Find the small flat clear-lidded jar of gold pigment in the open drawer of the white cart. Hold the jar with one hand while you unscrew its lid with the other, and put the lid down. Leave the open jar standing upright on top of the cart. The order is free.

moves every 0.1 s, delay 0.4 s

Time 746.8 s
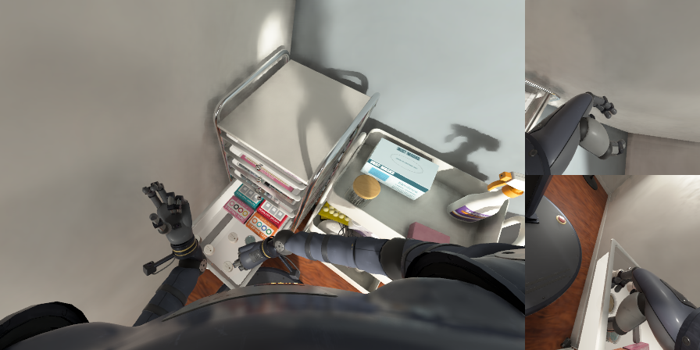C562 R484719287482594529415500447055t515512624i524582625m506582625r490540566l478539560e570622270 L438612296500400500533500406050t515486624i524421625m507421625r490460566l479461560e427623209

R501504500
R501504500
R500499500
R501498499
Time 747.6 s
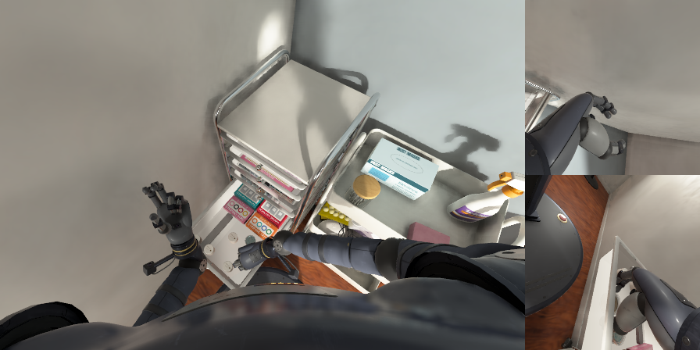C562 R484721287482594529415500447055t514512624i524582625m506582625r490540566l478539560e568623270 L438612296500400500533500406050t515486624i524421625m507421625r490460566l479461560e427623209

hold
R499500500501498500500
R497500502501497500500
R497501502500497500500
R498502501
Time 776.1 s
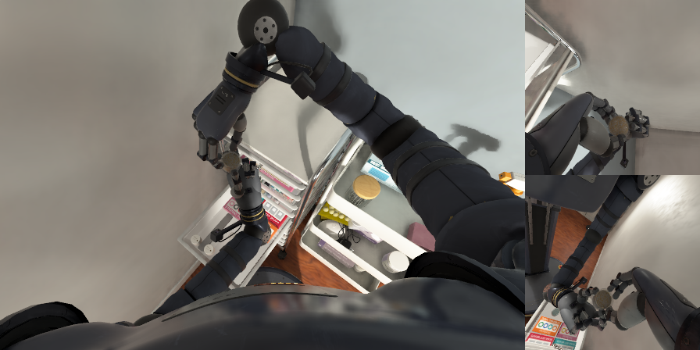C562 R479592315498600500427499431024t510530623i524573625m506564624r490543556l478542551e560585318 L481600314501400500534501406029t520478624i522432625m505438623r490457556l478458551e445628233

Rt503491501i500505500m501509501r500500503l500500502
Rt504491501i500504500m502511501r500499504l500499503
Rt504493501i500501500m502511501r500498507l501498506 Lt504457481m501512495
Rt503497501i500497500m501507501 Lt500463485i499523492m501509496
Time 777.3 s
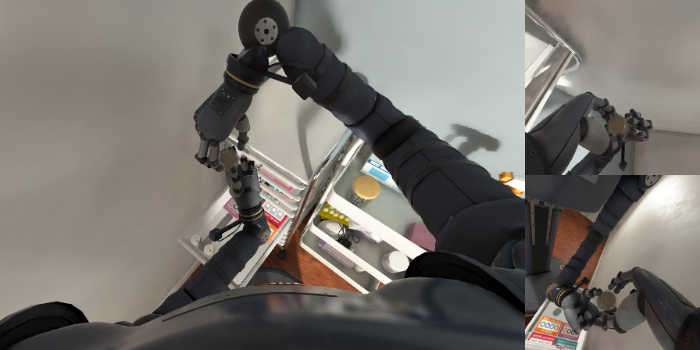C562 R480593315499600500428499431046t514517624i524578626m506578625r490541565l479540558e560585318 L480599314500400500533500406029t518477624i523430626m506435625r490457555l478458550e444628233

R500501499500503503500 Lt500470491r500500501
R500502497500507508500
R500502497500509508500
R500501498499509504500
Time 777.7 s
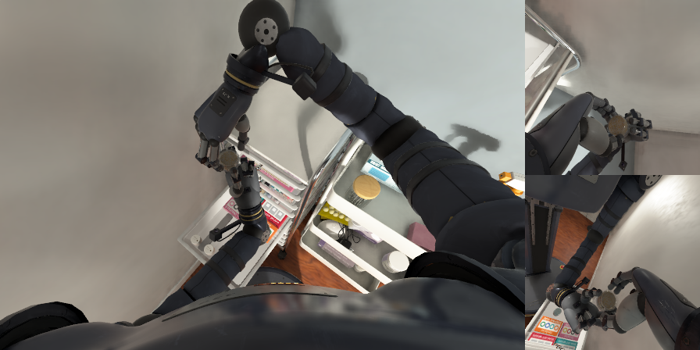C562 R480593315499600500428499431046t515517624i524578626m506577625r490541566l478540559e560585318 L480599314500400500533500406029t517477624i523430626m506435625r490457555l478458550e444628233

R500500500499511501500i500501501
R499500500499513500500
R499500500498516500500
R500500500498517500500
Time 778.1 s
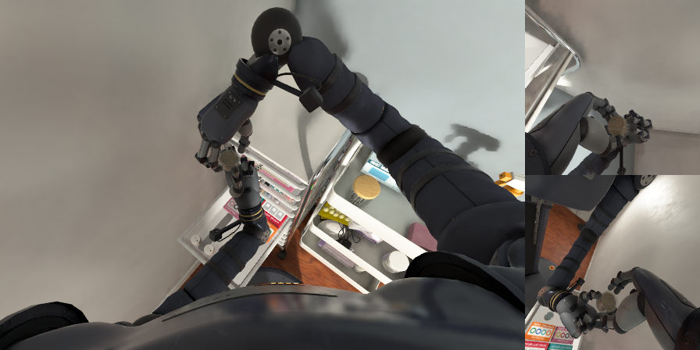C562 R479593314491600500423493437046t515516624i524576625m506577625r490541566l478540559e564589315 L480599314500400500533500406029t514476624i523430626m506434625r490457556l478458550e444628233

R500500499499517500500
R500500499499517500500 Lt504470490
R500500500498517500500
R499500500498517500500
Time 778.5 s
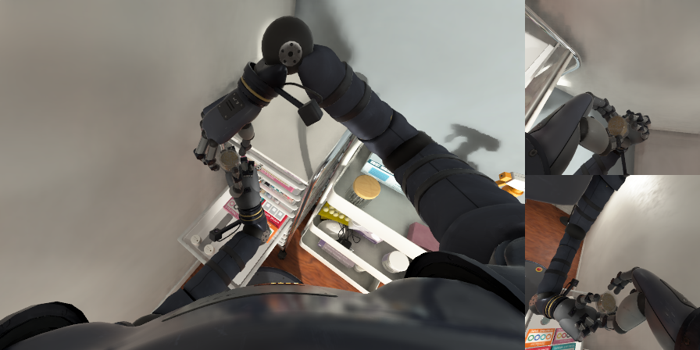C562 R479594314490600500412491454046t515516624i524577626m506577625r490541566l478540559e568591313 L480600314500400500533500406029t514476624i523430626m506434625r490457556l478458550e445628233

R500500499499516500500
R500500499499515500500
R500500500499512500500
R500500500499507500500
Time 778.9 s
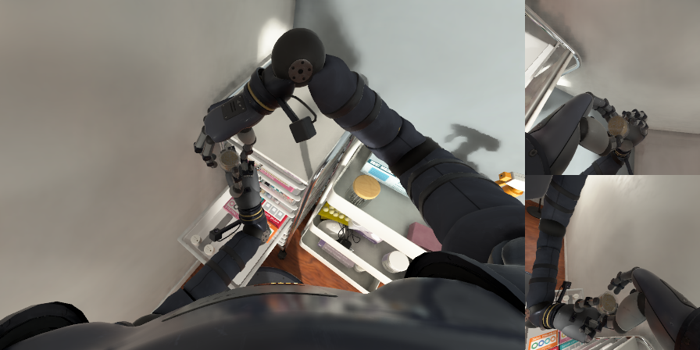C562 R479594314490600500403491476046t515516624i524577626m506577625r490541566l478540559e571592311 L480599314500400500533500406029t514476624i523430626m506434625r490457556l478458550e444628233

R500500500500503500500
R500500500500501500500
hold
hold
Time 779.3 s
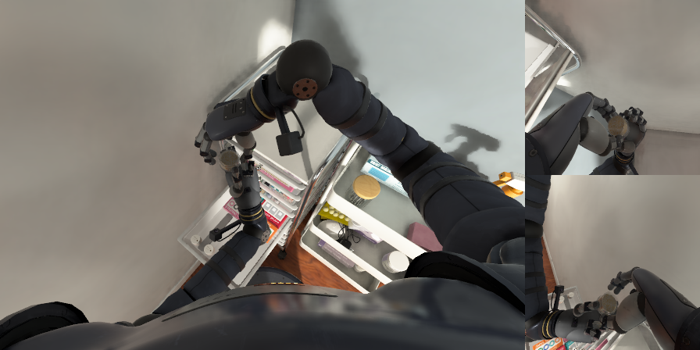C562 R479594314490600500400490500046t515516624i524577626m506577625r490541566l478540559e572594310 L480599314500400500533500406029t514476624i523430626m506434625r490457556l478458550e444628233

Rt500502500i500497500m500498500
R501500500t500505500i500494500m500495500
Ri500494500m500495500
Rt500504500i500494500m500495500
Rt500499500i500498500m500495500
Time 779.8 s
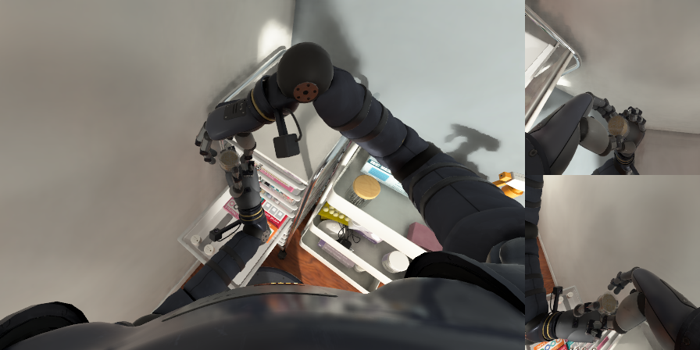C562 R479594314490600500401490504046t515516624i524577626m506577625r490541566l478540559e572594310 L480599314500400500533500406029t514476624i523430626m506434625r490457556l478458550e444628233

R500500500t500503499i499496499m500499499
Rt501513498i499493498m500496498r500500498l501500499
Rt502522495i499489497m500492497r500500497l501500497
Rt502524494i499488497m500490497r500500497
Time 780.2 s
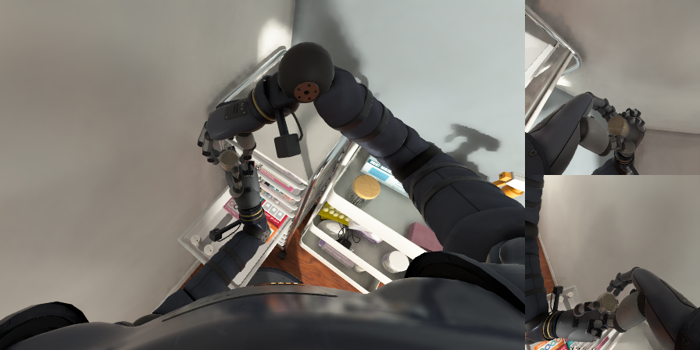C562 R479594314490600500401490504038t515519624i524572626m506572625r490541566l478540559e572594310 L480599314500400500533500406029t514476624i523430626m506434625r490457556l478458550e444628233

Ri498487497m500490497r500500497l501500498
Rr500500497l500500498 Lt503477493i498515496m500507498
Rl500500498 Lt501492498i499505499m500503499
Rr500500497l500500498 Lt500501500i500499500m500499500
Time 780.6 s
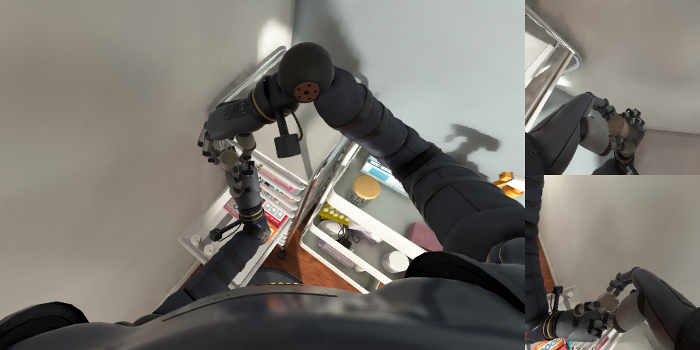C562 R479594314490600500401490504036t515520624i524571625m506571625r490541564l479540558e572594310 L480599314500400500533500406029t514476624i523430626m506434625r490457556l478458550e444628233

Lt500502500i500498500m500498500
Rr500501497l500501498 Lt500503500i500497500m500497500
Lt500503500i500496500m500496500
Lt500508500i500491500m500489500r500502503l501502503
Rr500501499l500501498 Lt500506500i500494500r500501503l501503504
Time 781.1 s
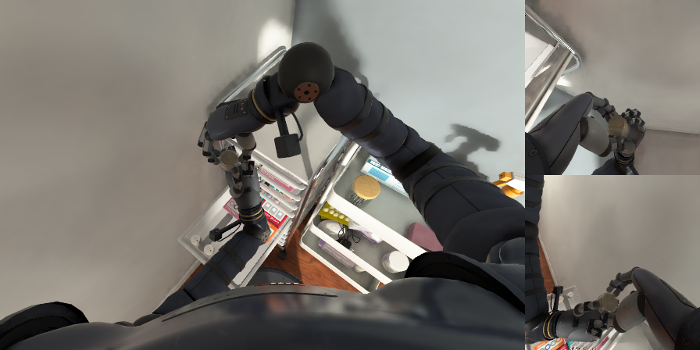C562 R479594314490600500401490504035t515521624i524571625m506571625r490540560l479540554e572594310 L480599314500400500533500406032t514478624i524429626m506433625r490457556l478458550e444628233

Lt501504500m500494500r500502506l500501504
Lt501501500r500501503l500501503
Rr499501499 Li500501499
Lr500500502l500500502
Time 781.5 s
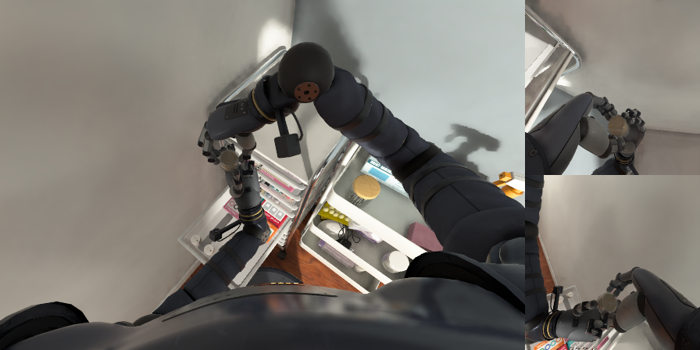C562 R479594314490600500401490504035t515521624i524571625m506571625r490541557l478541552e572594310 L480599314500400500533500406047t514484624i524421626m506424625r490458558l478459552e444628233

Lt500499500l501500502
Lr500500502
Lr500500502l500500502
R501500501500502497500 Lr500500502l500500502
R502499502500503494500
R502499501500502493500 Lr500501501
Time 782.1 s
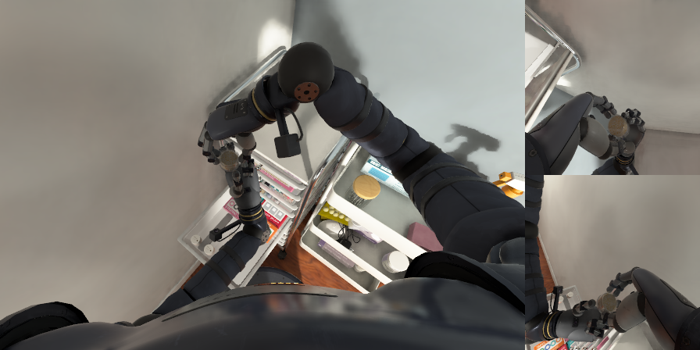C562 R479594314490600500401490504035t515521624i524571625m506571625r490543556l478542551e572594310 L480599314500400500533500406050t515486624i524421625m506421625r490459563l479461557e444628233

R502500501500502494500
hold
hold
R500499500
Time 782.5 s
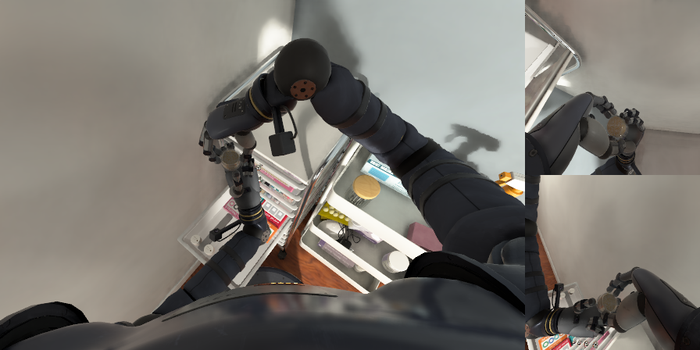C562 R480594314496600500400496507035t515521624i524571625m506571625r490543556l478542551e571592311 L480599314500400500533500406050t515486624i524421625m506421625r490459565l478461559e444628233

hold
hold
hold
Rt504533489i497481495m500484495l500500501 Lt500495500i500504500m500505500
Rt505541484i497477493m499481493
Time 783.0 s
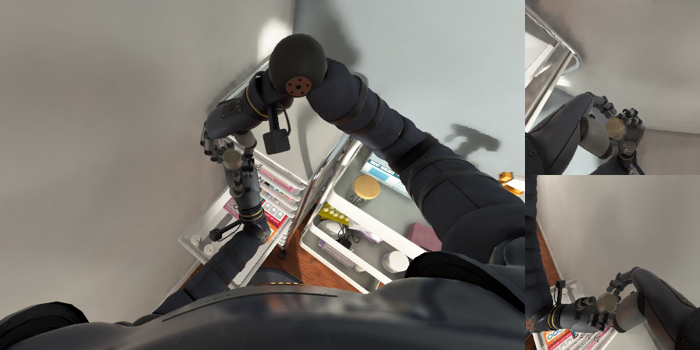C562 R481594315500600500400500508035t515521624i524571625m506571625r490543556l478542551e570591313 L480599314500400500533500406050t515486624i524421625m506421625r490460566l478461559e444628233

Rt505542483i497476492m499480492 Lt500495500i500504500m500505500
Rm500480492l501500500 Lt500496500i500504500m500505500
Rt505542483i496476492 Lt500496500i500504500m500505500
Lt500496500i500504501m501500500
Lt500501500i500504501m500499500
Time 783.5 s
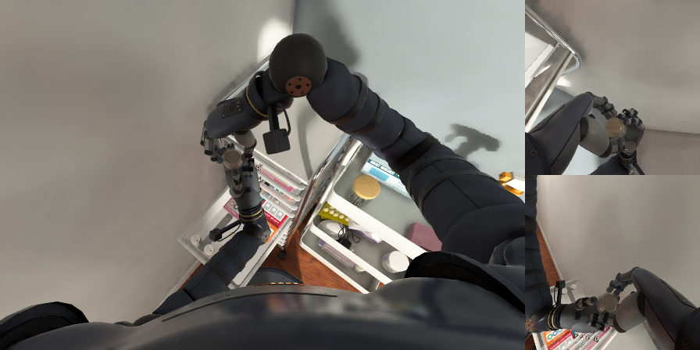C562 R481594315500600500400500508034t515521624i524570626m506570625r489543556l478542551e570591313 L480599314500400500533500406043t515482624i524424625m506425625r490460566l478461559e444628233

Lt500499500i500499500m500502499
Lt501483496i499507498m499511497r500500499l500500499
Lt503467489i498515495m499517494r500500497l501500497
Lt505457482i498521493m499522491
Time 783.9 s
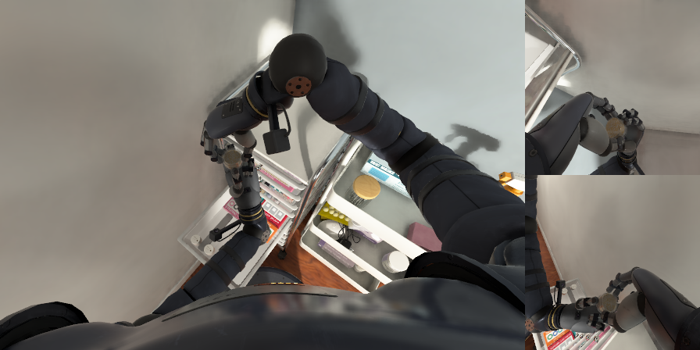C562 R481594315500600500400500508034t515521624i525570626m507570625r489543556l478542551e570591313 L480600314500400500533500406037t515479625i524428626m507427626r490460566l478461559e444628233

Lt505459483r500500497l501499497
Li498521493m500522491r500500497
Lt504466487i498517495m500519493r500500497l500500498
Lt503471490i498514496m500516494r500500497l500500498
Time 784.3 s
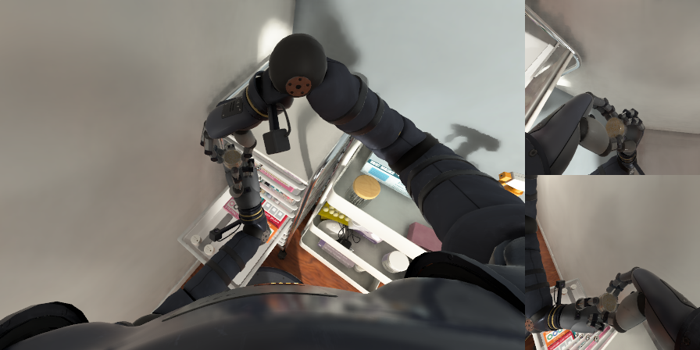C562 R481594315500600500400500508034t515521624i524570626m507570625r489543556l478542551e570591313 L480599314500400500533500406033t515477624i523430625m506428625r490460564l479461557e444628233

Ll500500498
Lr500499497l500499498
hold
hold
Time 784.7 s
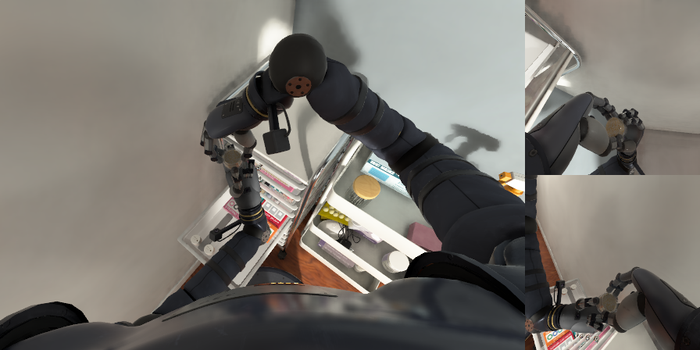C562 R481594315500600500400500508034t515521624i524570626m507570625r489543556l478542551e570591313 L480599314500400500533500406032t515476624i524430625m507428625r490460560l479460554e444628233

Lr499499499l500499499
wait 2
R500500500500492500500 Lr500498499
R500500500500484500500
R500500500500479500500 Lt504468489i499515496m498518494
R500500499500475500500 Lt506464486i498517495m498520493
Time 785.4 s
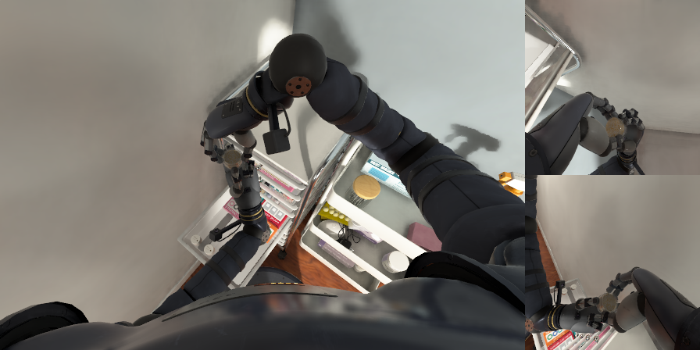C562 R481594315500600500400500508034t515521624i524570626m507570625r489543556l478542551e570591313 L480599314500400500533500406033t515477624i523430625m507428625r490459557l478459552e444628233

R500500499500473500500 Lt508460484i498518495m498522492
R500500499499473500500 Lt510458482i497519494m499522491
R500500499499473500500t499543482m499483493 Lt513459482i497518494m500522491
R500500499500475500500 Lt515458482
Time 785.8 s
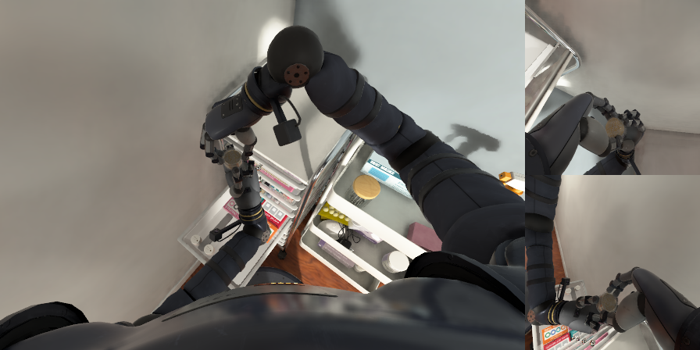C562 R481594315500600500401500488034t518521624i524570626m506569625r489543556l478542551e569589314 L480599314500400500534500406032t512477624i524431625m507428625r490457556l478458551e444628233

R500500498500485499500t495544482
R500500498500494499500t493543482 Lt518458482
Lt520458482
Rt491543482m502485494
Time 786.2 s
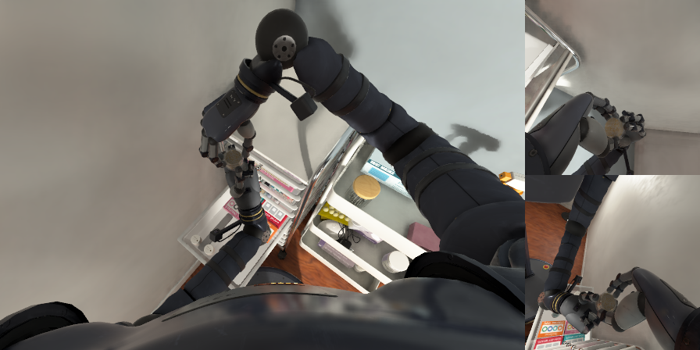C562 R481594315499600500413499451033t523521624i523570626m505567624r489543556l478542551e565587316 L480599314500400500534501406030t507476623i525433625m506429625r490457556l478458551e445628233

R500500499500498500500 Lt521458481
R500500499500492500500t489543482
R500500499500487500500 Lt522457481i496517494m498523491
R501500498500490500500 Lt523457481
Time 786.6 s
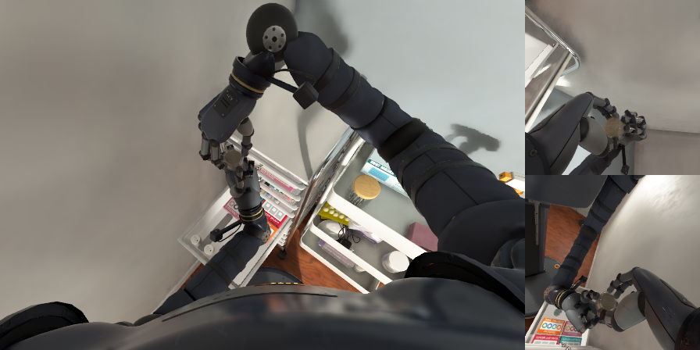C562 R481594315500600500420500440032t524521624i523570626m504567624r489543556l478542551e563586317 L480599314500400500534501406030t506476623i525434625m507429625r490457556l478458551e445628233

R501500498t487543481
Lt513460481m498524490
Lt504464482i497515495m499527488
Rt496544482i499477492 L500500500500500500500
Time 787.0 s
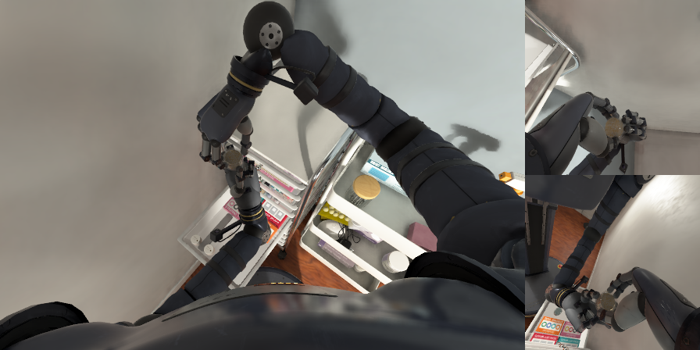C562 R481594315499600500426500433033t523521624i523570626m505567624r489543556l478542551e562585318 L480599314500400500535501406030t506476623i526434624m507429625r490457556l478458551e445628233

Lt504463482i497514495m497528488
Rt502543483i498478493m499482492 Li498512495m492527488
Rt505542483i498479493 Lt507461480
Rt505541484r500501499 Lt506466484i498510496m494523490
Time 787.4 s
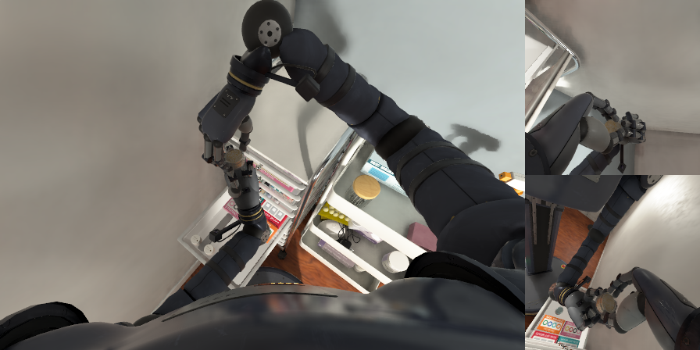C562 R481593315500600500428500431034t513520624i522570626m506569626r489543556l478542551e562585318 L480600314500400500535500406019t522469623i523440623m508430625r490457556l478458551e445628233

Rt504534489i499484495m499485494l500501499 Lt502485496i498504499m495512497
Rt504529492i498486496m499488495 Lt500501500i499499500m499500500
Lt500501500i500498500m502499500
Lt501502499i500496500m501497499
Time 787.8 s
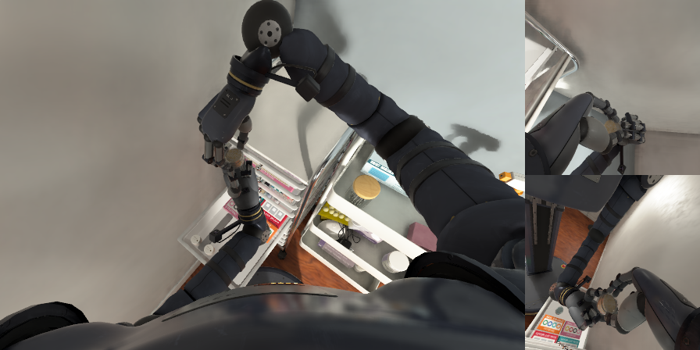C562 R481594315500600500428500431033t507521623i524569625m507570626r489543556l478542551e562585318 L479600314500400500536500407019t519470624i524442623m513431625r490457556l478458551e445628233

Rt505530492i498487497l500499501 Lt501503499i500496500m501497499
Rt506530492 Lt499512500i500487501m499491499r500501504l500502502
Rt507530492 Lt497518500i500480501m497488500r500501503l501503503
Rt507531492m499487495l501500500 Lt496517501i499480501m496493501r500502506l501502505
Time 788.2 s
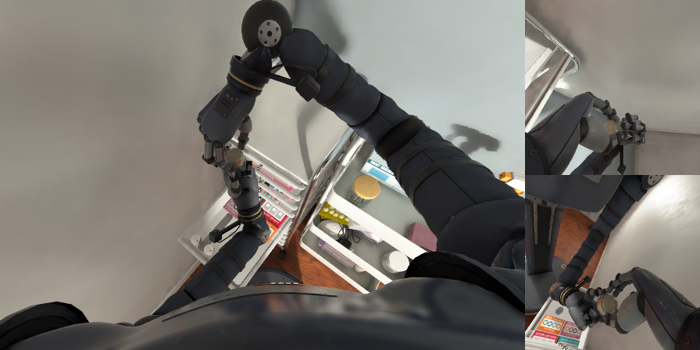C562 R481594315500600500428500431034t508520624i525568625m507570626r490543555l478543550e562585318 L479600314500400500536500407023t518472624i523440623m511429626r490457556l478458551e445628233

Rt506524494i498489497m499489496 Lt498506501i500491501m496500501r500500504
Rt506521495i498490497m500490496 Lt499498500i500501500r500500504l500500503
Lt500496500m499502500r500500502
Rt505521495i497489497 Lt500497500i500503500r500500502l500500502
